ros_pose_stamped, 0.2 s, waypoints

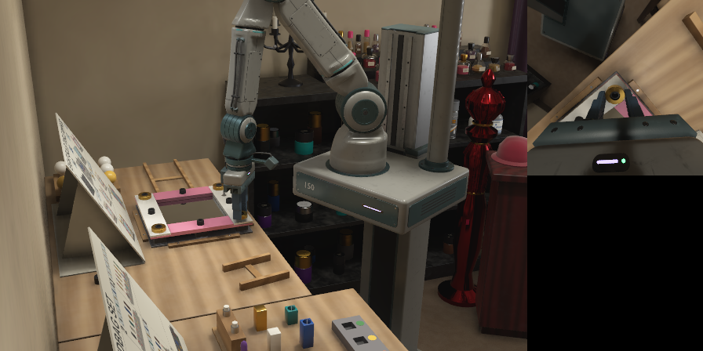R 329 -161 54, 0 0 -100, 88 47 0, 35. Base. Camera 1373 959 760, -66 -65 -37, -70 71 0
pose: {position: {x: 0.3293, y: -0.1610, z: 0.0539}, orientation: {x: -0.515, y: -0.857, z: 0.001, w: 0.002}}
gripper: {position: 0.0345}
base: {forward: 0.0000, left: 0.0000, turn_left: 0.000}

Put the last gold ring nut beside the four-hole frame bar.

pose: {position: {x: 0.3293, y: -0.1610, z: 0.0508}, orientation: {x: -0.731, y: -0.682, z: 0.000, w: 0.002}}
gripper: {position: 0.0295}
